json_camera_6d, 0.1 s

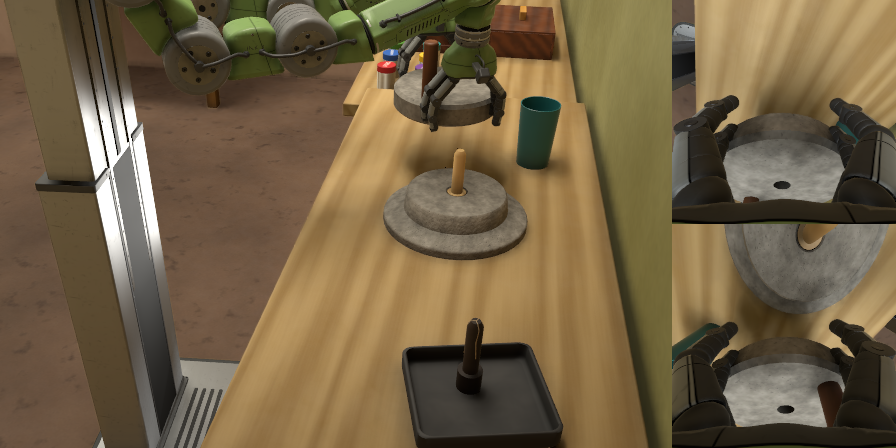R 235 -198 1346, 0 79 62, -99 10 -13, 102, tips 19 -59 147, 18 59 147, -18 65 146, -18 -65 146. L 202 -309 1518, 3 89 46, 99 -10 12, 101, tips 18 59 146, 18 -58 147, -18 -65 146, -18 65 146. Base. Camera 1646, -1 -84 -54
{"right": {"position": [0.235, -0.198, 1.346], "rotation": [0.160, 0.607, -0.778, -0.987, 0.100, -0.126], "gripper": 0.102, "thumb": [0.019, -0.059, 0.147], "index": [0.018, 0.059, 0.147], "middle": [-0.018, 0.065, 0.146], "ring": [-0.018, -0.065, 0.146]}, "left": {"position": [0.202, -0.309, 1.518], "rotation": [-0.151, -0.455, 0.878, 0.988, -0.096, 0.120], "gripper": 0.101, "thumb": [0.018, 0.059, 0.146], "index": [0.018, -0.058, 0.147], "middle": [-0.018, -0.065, 0.146], "ring": [-0.018, 0.065, 0.146]}, "base": [0.000, 0.000, 0.000]}

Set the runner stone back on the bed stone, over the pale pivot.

{"right": {"position": [0.233, -0.209, 1.313], "rotation": [0.219, 0.625, -0.750, -0.976, 0.128, -0.179], "gripper": 0.102, "thumb": [0.019, -0.059, 0.147], "index": [0.018, 0.059, 0.147], "middle": [-0.018, 0.017, 0.144], "ring": [-0.018, -0.018, 0.145]}, "left": {"position": [0.197, -0.298, 1.454], "rotation": [-0.192, -0.404, 0.894, 0.980, -0.121, 0.155], "gripper": 0.102, "thumb": [0.018, 0.059, 0.146], "index": [0.018, -0.059, 0.147], "middle": [-0.018, -0.018, 0.144], "ring": [-0.018, 0.017, 0.145]}, "base": [0.000, 0.000, 0.000]}
